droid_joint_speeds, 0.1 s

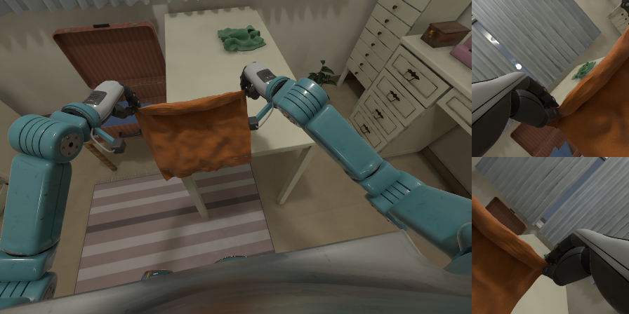R joints 33 26 -35 119 4 -63 35, 559 -119 1010, 51 12 -85, 83 20 52, 0, tips 14 45 122, 21 56 125, 4 53 123. L joints 21 24 -13 122 19 -60 12, 548 185 1009, 50 -15 -85, -82 24 -52, 0, tips 16 -44 123, 22 -55 125, 5 -52 124. Torso joints 336. Base. Head -10 58. Camera 126 -12 1378, 52 -9 -85, -17 -99 0

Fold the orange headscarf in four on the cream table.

[0.07, -0.11, -0.02, -0.42, -0.04, 0.35, -0.03, 1.00, 0.000, 0.000, 0.000, 0.000, 0.000, 0.000, 0.000, 0.000, 0.000, 0.10, -0.03, -0.06, -0.42, 0.05, 0.38, -0.13, 1.00, 0.000, 0.000, 0.000, 0.000, 0.000, 0.000, 0.000, 0.000, 0.000, 0.000, 0.000, 0.000, 0.00, 0.00, 0.00]
